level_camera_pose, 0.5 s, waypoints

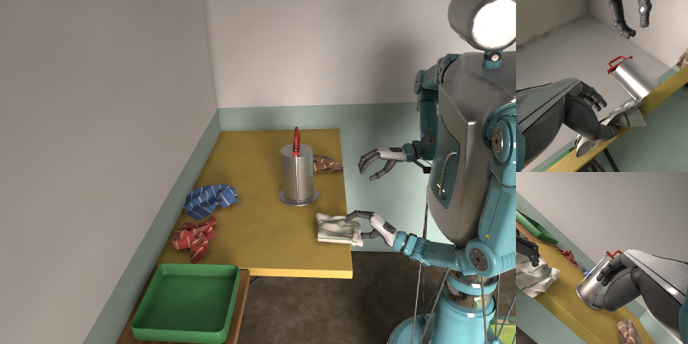R 319 745 1277, -67 74 -1, -74 -67 -1, 29, tips 15 25 124, 21 69 125, 4 69 125. L 243 851 1124, -80 41 45, 35 91 -20, 44, tips 15 -17 125, 21 -75 126, 4 -77 125. Base. Camera 865, -4 48 87, 100 8 0
R580686569433574499426433499029t500500500i500500500m500500500 L561713531420541545535591480044t500500500i500500500m500500500 B500500500

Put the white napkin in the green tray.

L559713531420540545535591480019t500487500i500513500m500515500
